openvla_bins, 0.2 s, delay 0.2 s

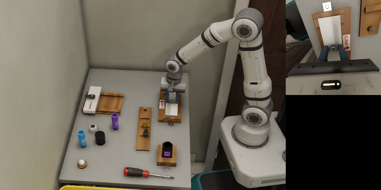R 138 25 1747, 0 73 68, -99 -10 10, 32. Camera 1262, 0 -73 -68

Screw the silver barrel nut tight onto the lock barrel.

128 128 128 128 121 122 75
